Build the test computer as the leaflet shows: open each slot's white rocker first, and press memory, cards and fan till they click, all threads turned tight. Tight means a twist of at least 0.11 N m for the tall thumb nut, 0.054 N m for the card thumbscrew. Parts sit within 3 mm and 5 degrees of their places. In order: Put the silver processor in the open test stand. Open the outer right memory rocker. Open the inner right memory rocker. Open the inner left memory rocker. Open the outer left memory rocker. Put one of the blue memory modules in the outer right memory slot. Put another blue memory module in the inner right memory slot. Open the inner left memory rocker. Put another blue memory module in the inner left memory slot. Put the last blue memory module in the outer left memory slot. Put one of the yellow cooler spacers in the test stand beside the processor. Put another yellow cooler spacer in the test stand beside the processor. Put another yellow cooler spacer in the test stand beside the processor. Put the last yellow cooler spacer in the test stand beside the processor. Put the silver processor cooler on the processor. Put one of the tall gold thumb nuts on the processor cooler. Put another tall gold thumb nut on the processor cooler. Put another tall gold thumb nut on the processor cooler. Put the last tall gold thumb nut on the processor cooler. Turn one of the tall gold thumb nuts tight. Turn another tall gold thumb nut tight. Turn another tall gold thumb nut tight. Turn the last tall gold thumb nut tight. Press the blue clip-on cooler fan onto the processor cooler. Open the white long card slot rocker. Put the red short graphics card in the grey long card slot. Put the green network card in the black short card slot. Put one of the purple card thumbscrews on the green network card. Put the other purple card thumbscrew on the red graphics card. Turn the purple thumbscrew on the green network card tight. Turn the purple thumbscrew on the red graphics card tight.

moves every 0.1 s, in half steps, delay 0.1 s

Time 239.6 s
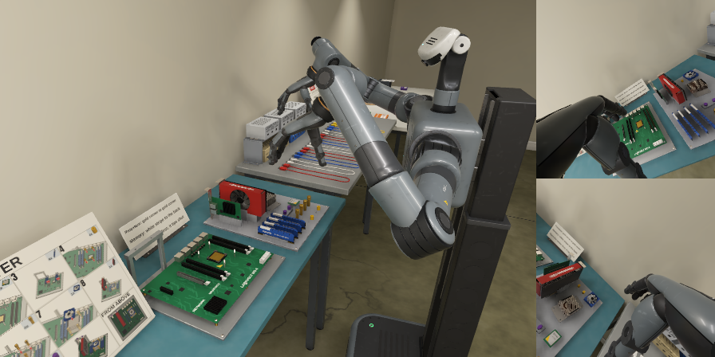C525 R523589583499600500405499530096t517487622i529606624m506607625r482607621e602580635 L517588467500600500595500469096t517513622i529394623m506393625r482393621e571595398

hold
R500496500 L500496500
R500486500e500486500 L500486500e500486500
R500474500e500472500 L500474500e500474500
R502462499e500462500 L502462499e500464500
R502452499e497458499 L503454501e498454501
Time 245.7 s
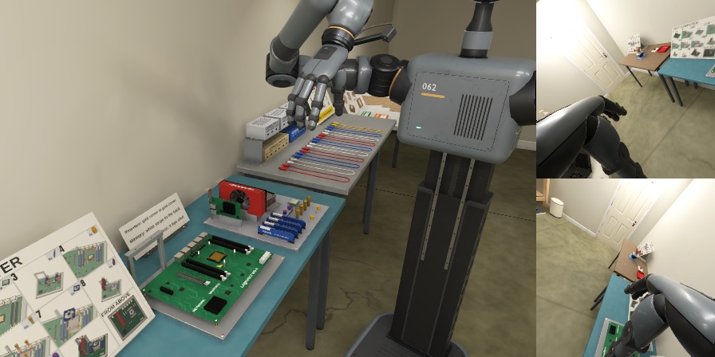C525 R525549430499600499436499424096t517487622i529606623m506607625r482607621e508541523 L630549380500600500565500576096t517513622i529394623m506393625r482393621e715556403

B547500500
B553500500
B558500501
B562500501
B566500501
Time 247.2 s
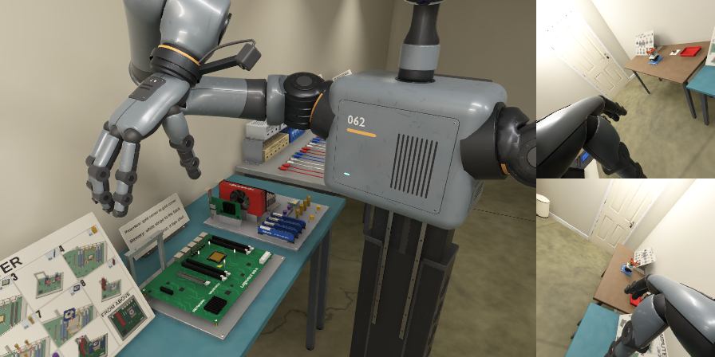C525 R462550353500600500436500423096t517487622i529606623m506607625r482607621e445541448 L567549304500600501564499576096t517513622i529394623m506393625r482393621e654556330

B530500501
B521500500
B513500500
hold
B501500496
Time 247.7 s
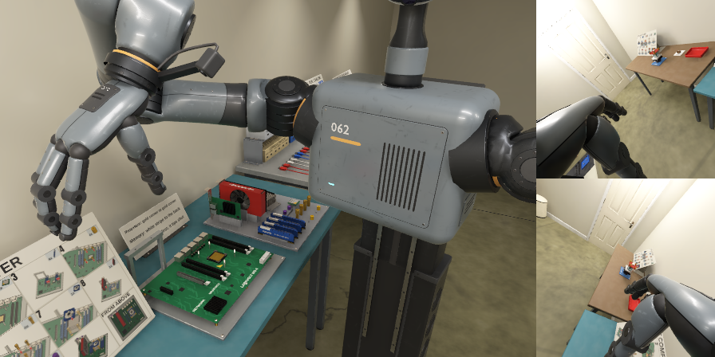C525 R454550344500600500436500423096t517487622i529606623m506607625r482607621e436541437 L559549294500600501564499577096t517513622i529394623m506393625r482393621e644556319

B499500488
B499500479
R496502500 B499500470
R494502501 B500500463
L496500500 B500500456
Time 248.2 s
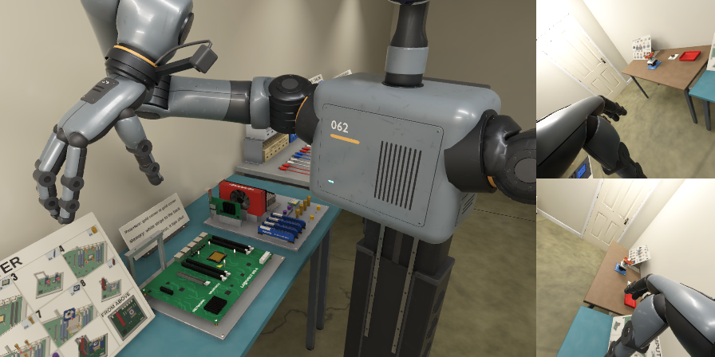C525 R450550352499600499431499427096t517487622i529606623m506607625r482607621e437541444 L551549296500600500569500572096t517513622i529394623m506393625r482393621e639556315

B500500450
L499498503 B499500444
B499500439
R500500504 B499500434
R499500503 B499500429
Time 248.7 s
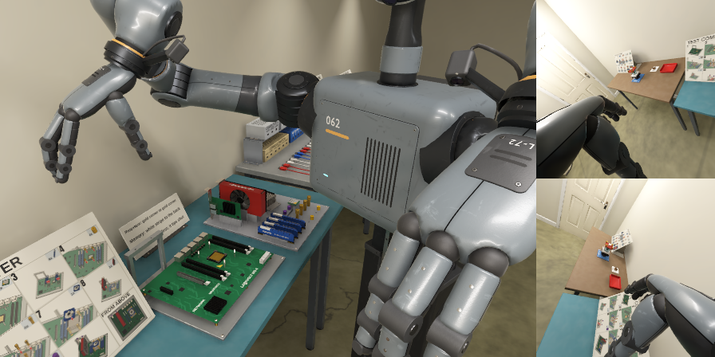C525 R438550378499600499418499443096t517487622i529606623m506607625r482607621e444541469 L525549302500600500583500556096t517513622i529394623m506393625r482393621e616556302

B499500424
L499500503 B499500421
B499500419
B499500417
B499500416
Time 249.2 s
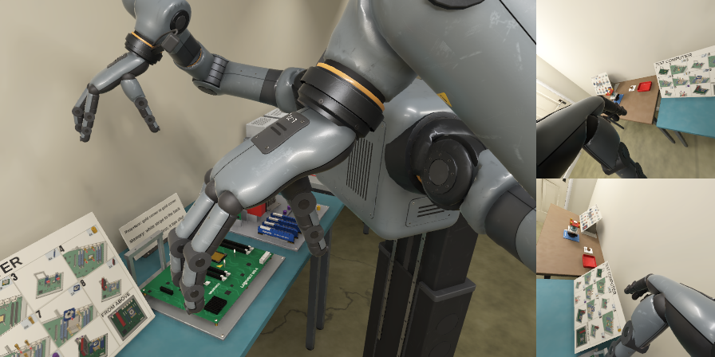C525 R431550417499600500405499469096t517487622i529606623m506607625r482607621e462541502 L492549319500600500595499530096t517513622i529394623m506393625r482393621e580556293

R501500502 B499500416
B499500418
B499500419
B499500421
B499500424
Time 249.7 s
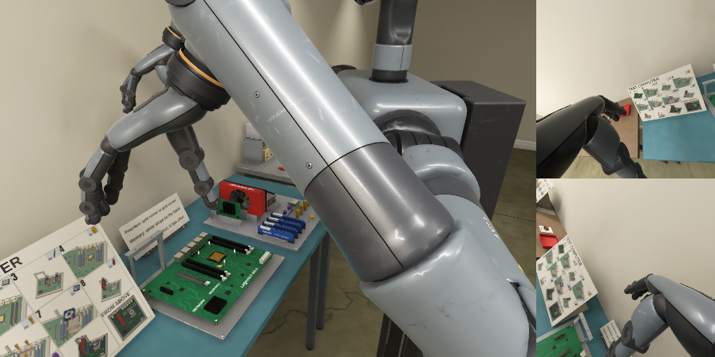C525 R436550459499600500400499500096t517487622i529606623m506607625r482607621e492541530 L464549346501600500600499499096t517513622i529394623m506393625r482393621e540556294

B499500429
B500500433
B500500439
B499500444
L501500497 B499500451
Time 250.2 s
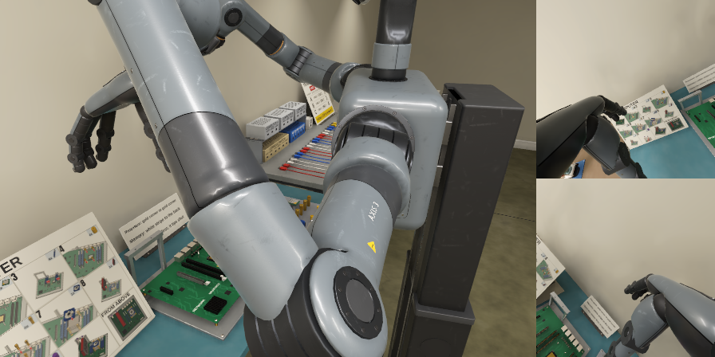C525 R450550490499600500403499526096t517487622i529606623m506607625r482607621e524541545 L449549375501600500596499474096t517513622i529394623m506393625r482393621e508556306

R501498497 B499500458
B500500465
B500500472
R498500496 B500500480
L499500498 B500500489
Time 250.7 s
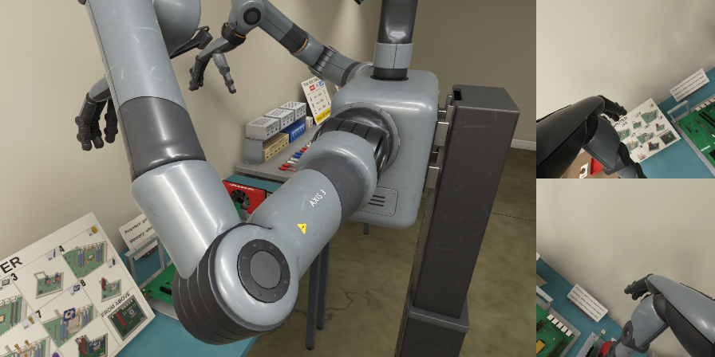C525 R461550506499600500408499539096t517487622i529606623m506607625r482607621e543541550 L443549391500600500592500460096t517513622i529394623m506393625r482393621e491556316

L500500496
hold
L501500497
R499500498
hold
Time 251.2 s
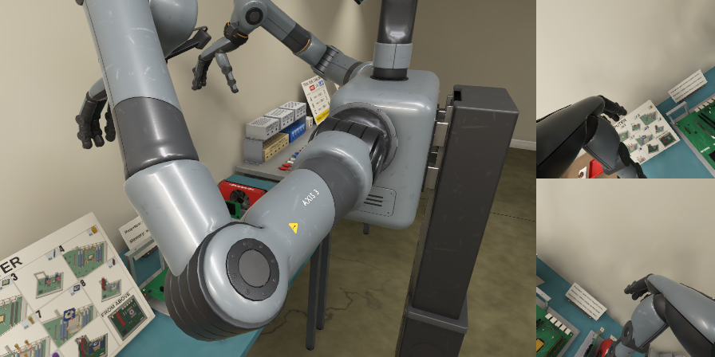C525 R462550507499600500408499540096t517487622i529606623m506607625r482607621e545541550 L443549392500600500591500459096t517513622i529394623m506393625r482393621e489556317

hold
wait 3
Rm500492500r500498500
Rm500470495r502475501
Rm500447475r505446485
Ri500499500m500448454r504441460
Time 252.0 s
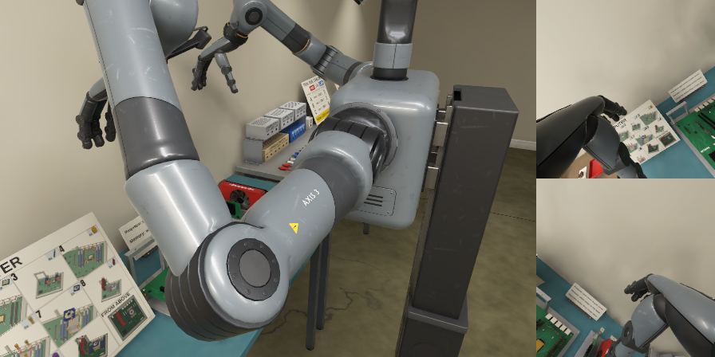C525 R461550506499600500408499540096t517487622i529606623m506596624r483600622e545541550 L443549392500600500591500459096t517513622i529394623m506393625r482393621e489556317

Rm500469457r502461446
Rm500490475r501486465
hold
Rr500500495
Rm500500499
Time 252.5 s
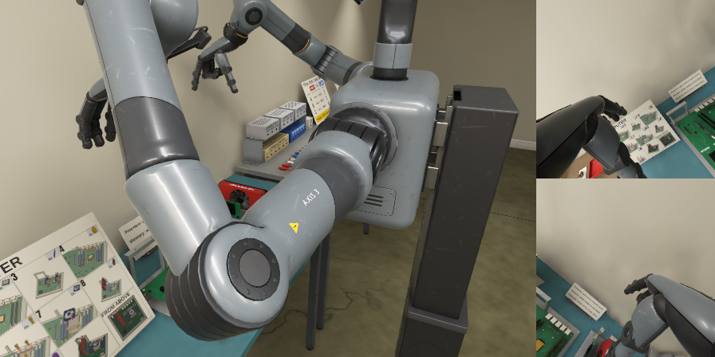C525 R462550506499600500408499540071t517487622i529605624m506544576r487540571e545541550 L443549392500600500591500459096t517513622i529394623m506393625r482393621e489556317

R500502496498500501500
R499506485492498502500
R499512471481496502500
R500518458472496502500e506522504
R500522445463496502500e504526505
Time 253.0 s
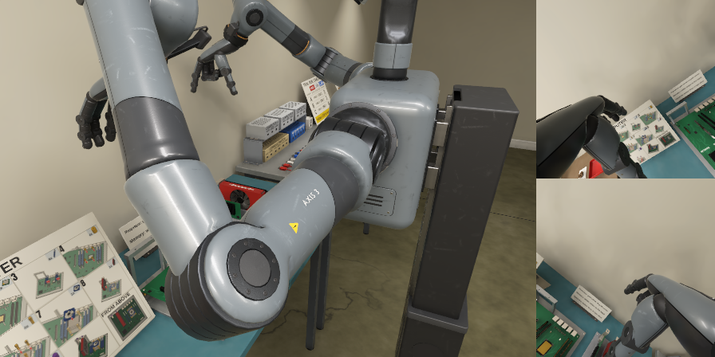C525 R461551503498600493408501539071t517487622i529605624m506544575r487540567e545543550 L443549392500600500591500459096t517513622i529394623m506393625r482393621e489556317

R504518431453496503500e507530501
R510514420441498502500e512542503
R514502411430500498500e518548505
R522490407420502495500e518554500
R526472412408506489500e523558498
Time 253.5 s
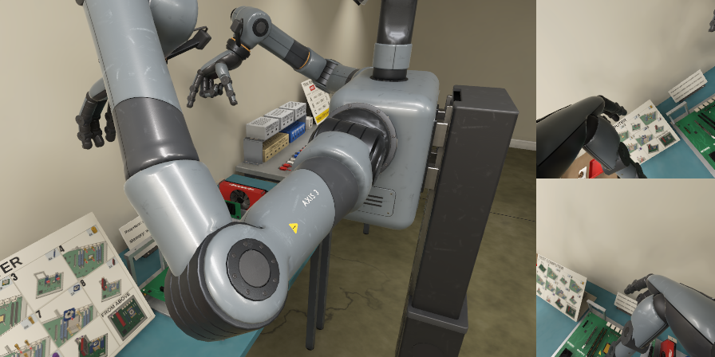C525 R463555481498585447407517532071t517487622i529605624m506544575r487540567e547553551 L443549392500600500591500459096t517513622i529394623m506393625r482393621e489556317

R529452422397510481500e530562497
R527430440388514475500e538566495
R521412470380518465500e546570493
R512402507373522458500e551572486
R500404547366524449500e558572483
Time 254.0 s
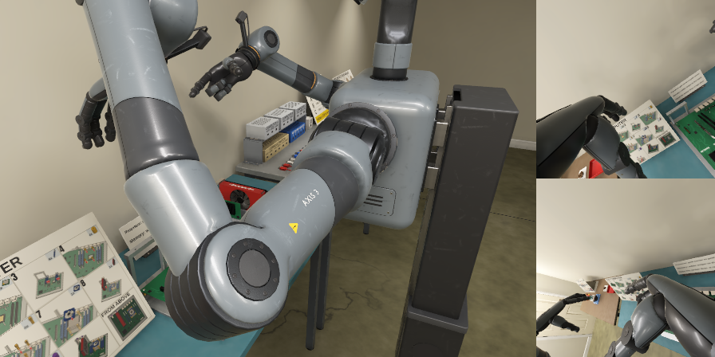C525 R470537462497505400417556505071t517487622i529605624m506544575r487540567e556569550 L443549392501600500591500459096t517513622i529394623m506393625r482393621e489556317

R488418590362522440500e565570477
R475444632357522434500e568568471
R469482664350522431500e575566466
R470528684348522430500e580562459
R480572688350516433500e579562448
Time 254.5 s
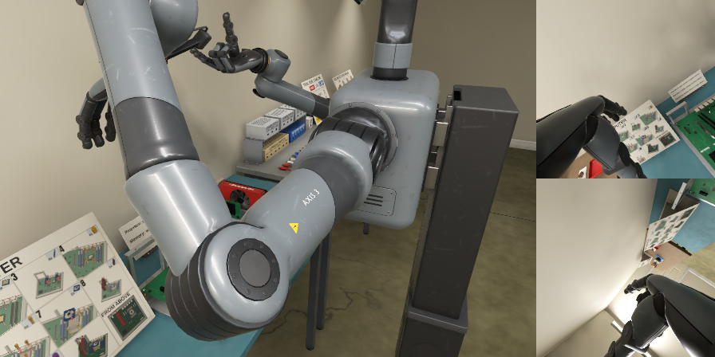C525 R464516492451419468448556436071t517487622i529605624m506544575r487540567e574586544 L443549392501600500591500459096t517513622i529394623m506393625r482393621e489556317

R496608675351512441500
R513638654355510448500
R528662631358510451500e573552426
R546684609359514453500e575542421
R567700587361522452500e576530418
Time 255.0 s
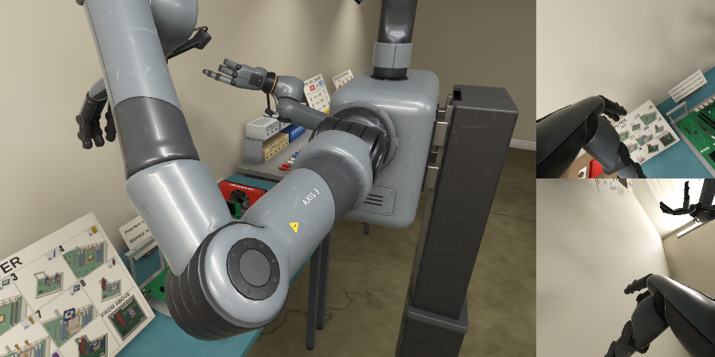C525 R463549540419484557450469419071t517487622i529605624m506544575r487540567e595600528 L443549392501600500591500459096t517513622i529394623m506393625r482393621e489556317

R587686573374532452500e567516427
R595652558400538455500e554504447
R594618547424542457500e541498465
R596596538436542460500e533494473
R596582529444542463500e531492476
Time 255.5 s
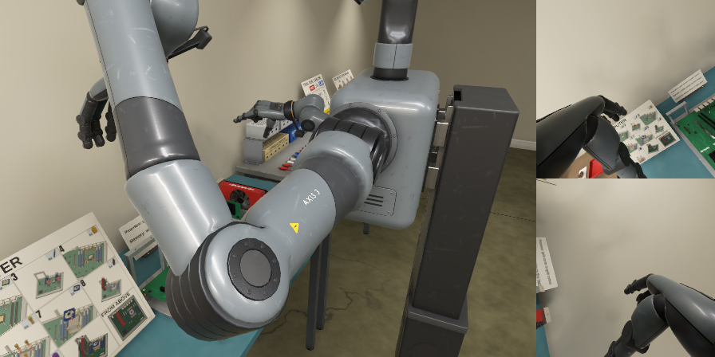C525 R487597558448573545417445493071t517487622i529605624m506544575r487540567e612603512 L443549392500600500591500459096t517513622i529394623m506393625r482393621e489556317

R596570520451542468500e528490480
R593558513457542472500e526490481
R586546507463538474500e522490485
R575538503469534477500e519490489
R564530500473530482500e515490490
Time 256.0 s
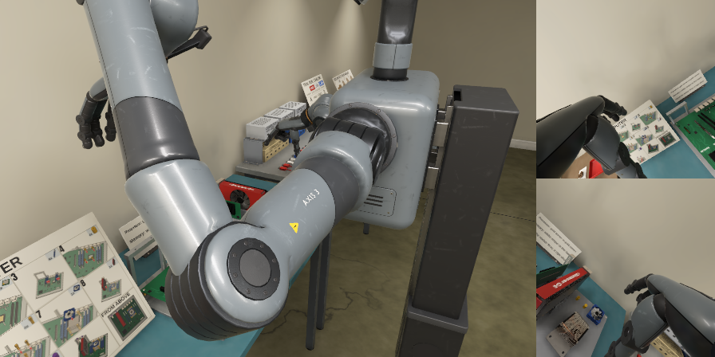C525 R513616562484597518413478544071t517487622i529605624m506544575r487540567e619600506 L443549392500600500591500459096t517513622i529394623m506393625r482393621e489556317

R553522499479526484500
R541516498485520487500
R530510499491512491500
R517504498495506494500
hold
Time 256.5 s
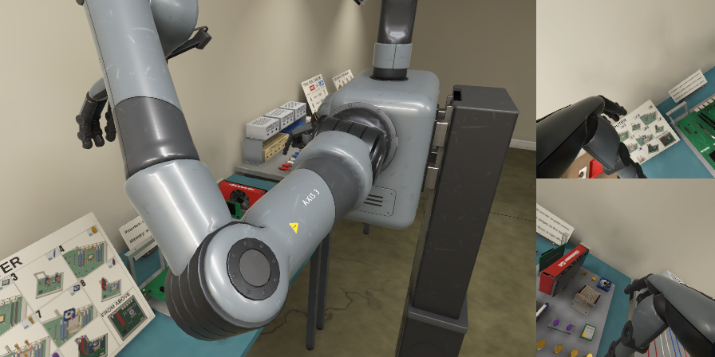C525 R527622561499600501423498564071t517487622i529605624m506544575r487540567e623599503 L443549392500600500591500459096t517513622i529394623m506393625r482393621e489556317

hold
hold
Lm500501500
Lm500515500r501508501
Lm500547486r503537497
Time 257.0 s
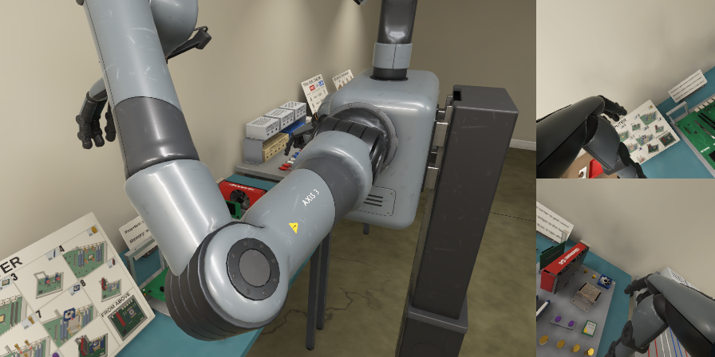C525 R528622560500600500424500565071t517487622i529605624m506544575r487540567e623598503 L443549392500600500591500459096t517513622i529394623m506394625r482393621e489556317

Li500501500m500555466r505562472
Lm500543454r504555453
Lm500519464r502528452
Lr500506472
Lm500501494r500500490
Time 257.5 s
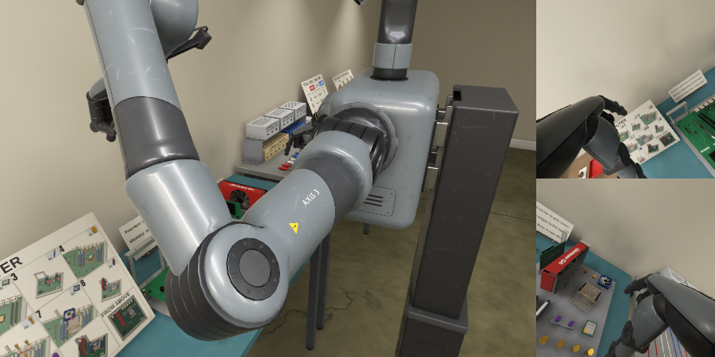C525 R528622560500600500424500565071t517487622i529605624m506544575r487540567e623598504 L443549392500600500591500459071t517513622i529395624m506456578r487460573e489556317

Lr500500496
hold
L500502504502502499500
L503504510504504498500
L503506516506506499500
L505508524510508497500e504504498
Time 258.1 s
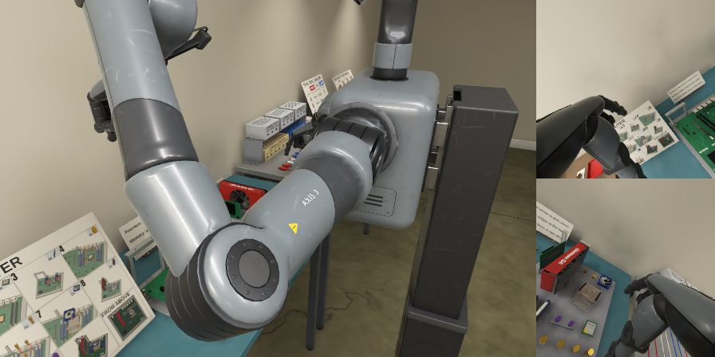C525 R528622560500600500424500565071t517487622i529605624m506544575r487540567e623598504 L443549393501600501591500458071t517513622i529395624m506456575r487460567e489557317

L506510530513510496500e505504497
L509512536517510494500e505510497
L513514540521512492500e504516500
L517512548524514490500e503520501
L519510553528516489500e507518496
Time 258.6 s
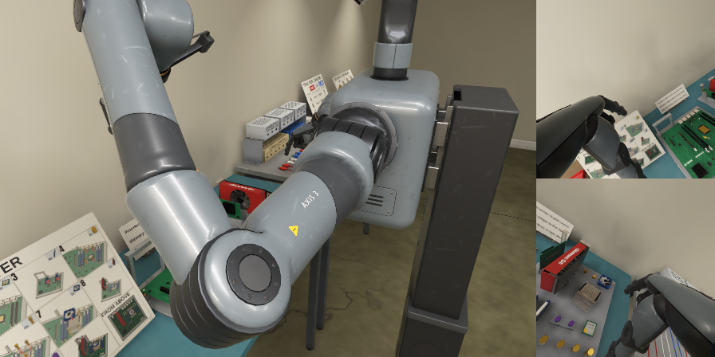C525 R528622560500600501424500565071t517487622i529605624m506544575r487540567e623598503 L446552403506599514586502450071t517513622i529395624m506456575r487460567e490559317

L521508557533516486500e508520498
L524504559537514484500e510524497
L529498559542512482500e510526502
L530490561547510477500e513528498
L528482558550508475500e515528499
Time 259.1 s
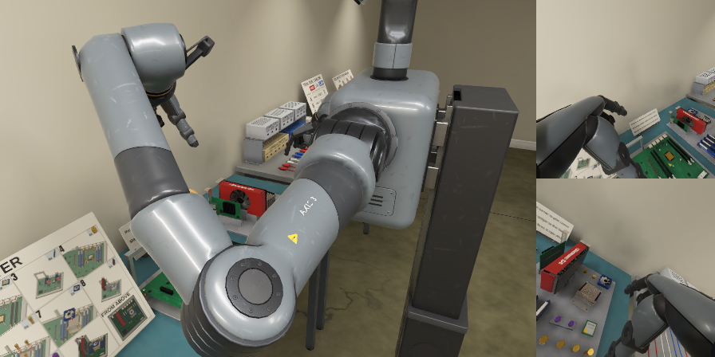C525 R528622560500600500424500565071t517487622i529605624m506544575r487540567e623598503 L453553419523588542580508440071t517513622i529395624m506456575r487460567e491564317

L524474553553504472500e517528498
L518466547557500466500e518530500
L508458539559496462500e520532499
L493456528560490459500e522532500
L477456516561484452500e524534499
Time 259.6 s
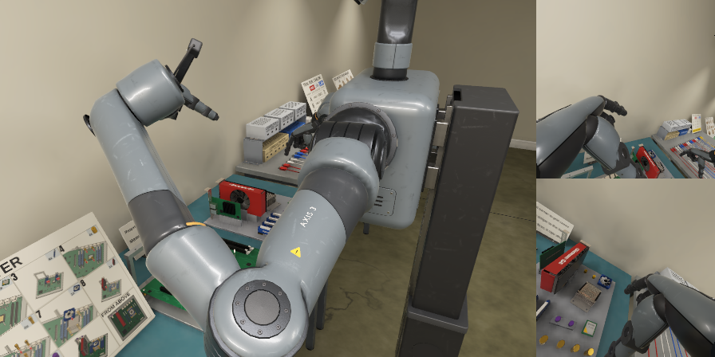C525 R528622560500600500424500565071t517487622i529605624m506544575r487540567e623598504 L459544434544547576582515444071t517513622i529395624m506456575r487460567e495570317

L461460501561478448500e529534499
L441472489559472442500e530532501
L425488474558468436500e531530500
L418502464554468429500e530522499
L429506464543480428500e522504494
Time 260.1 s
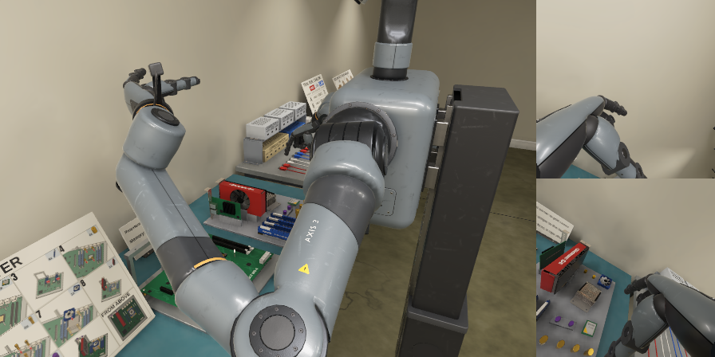C525 R528622560500600500424500565071t517487622i529605624m506544575r487540567e623598503 L446533434530479593595494468071t517513622i529395624m506456575r487460567e502578317

L453500472535496434500e509486491
L464498482530506439500e501476488
L468504489526508439500
L467516492525508437500
L468526493522508436500
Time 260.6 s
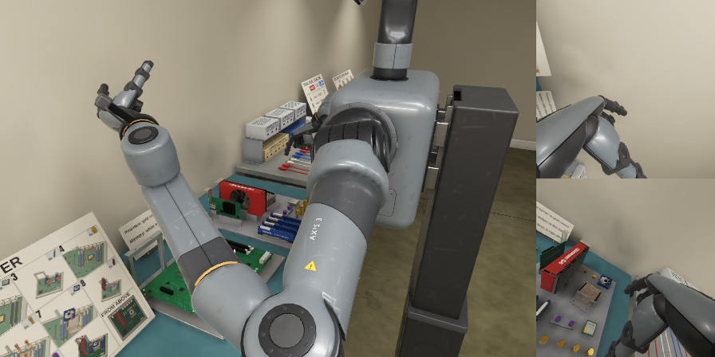C525 R528622560500600500424500565071t517487622i529605624m506544575r487540567e623598504 L431533427499441581577448463071t517513622i529395624m506456575r487460567e505575314

R500500500 L470536497519506435500
L474546502519506433500
L482556504516506432500e502470490
L488564508513506431500e501472493
L497576512512506425500e500468491
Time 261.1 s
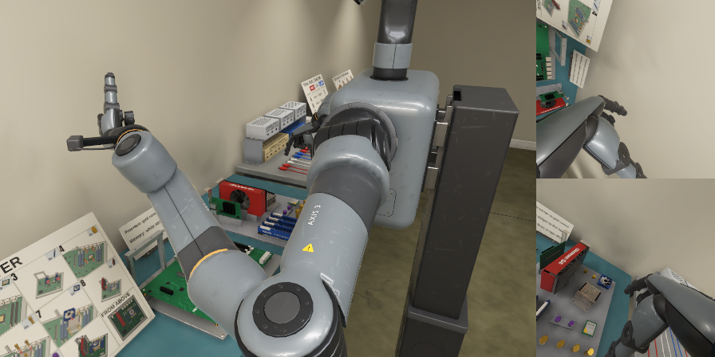C525 R528622560500600501424500565071t517487622i529605624m506544575r487540567e623598503 L422543425466437570534422447071t517513622i529395624m506456575r487460567e504567312

L501566511516506428500e496470495
L504554509517504430500e496472495
L509558509516502423500e493474499
L510576502517494407500
L511588490513484403500e506532504
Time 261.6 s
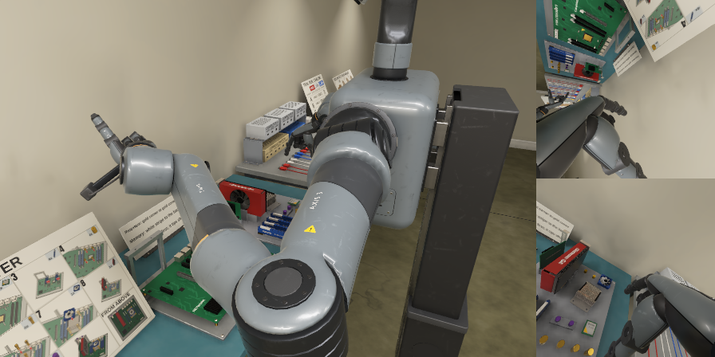C525 R528622560500600500424500565071t517487622i529605624m506544575r487540567e623598503 L421562428433463564476428434071t517513622i529395624m506456575r487460567e503560311

L511586481504478409500e509554509
L512580479502476417500e508556512
L517574480502474421500e505552515
L523570482501472424500e504552518
L529562486500472427500e504550518
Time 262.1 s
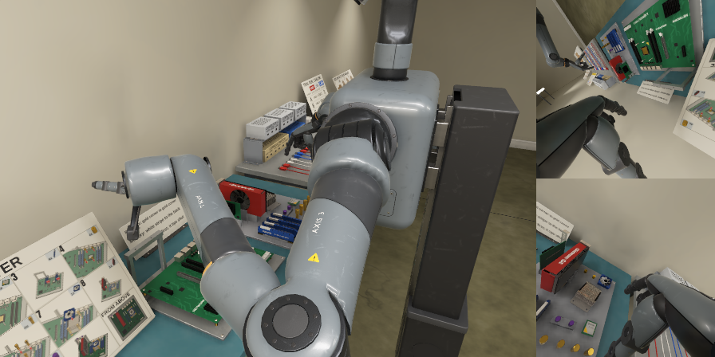C525 R528622560500600500424500565071t517487622i529605624m506544575r487540567e623598503 L425587423416526547447469421071t517513622i529395624m506456575r487460567e506573313

L534556488500470431500e503548521
L537550489498470436500e504546522
L539544490497472439500e502542523
L538538491497472444500e502538523
L537534493494472447500e500536522
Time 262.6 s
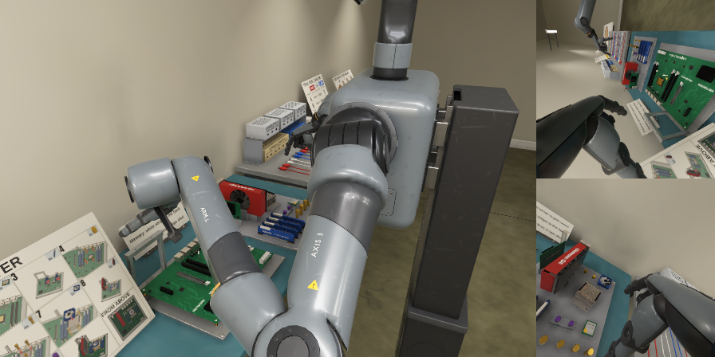C525 R528622560500600501424500565071t517487622i529605624m506544575r487540567e623598503 L435603419439575526461499408071t517513622i529395624m506456575r487460567e507586319

L537528493494474452500e501532524
L535522494494476456500e502530521
L531518496494478461500e500528522
L530516497494480465500e499524521
L526514498494482470500e500520518
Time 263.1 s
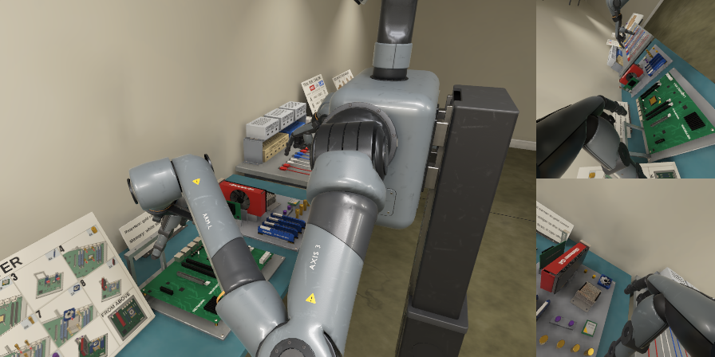C525 R528622560500600500424500565071t517487622i529605624m506544575r487540567e623598503 L446612417473596510486506401071t517513622i529395624m506456575r487460567e508595325

L524510499494484474500e499518516
L520508499494486478500e501516515
L517506498494488483500e500512513
L513504500496490487500e500510509
L511502499497494488500e499508507
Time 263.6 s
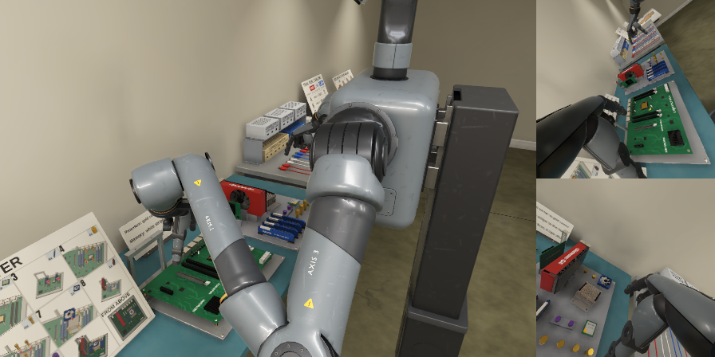C525 R528622560500600501424500565071t517487622i529605624m506544575r487540567e623598503 L453615416495600502502502400071t517513622i529395624m506456575r487460567e508600330

L506500499498496492500
L502500499
hold
hold
R495530503t500502500i500496501 L496524511t500498500i500504501
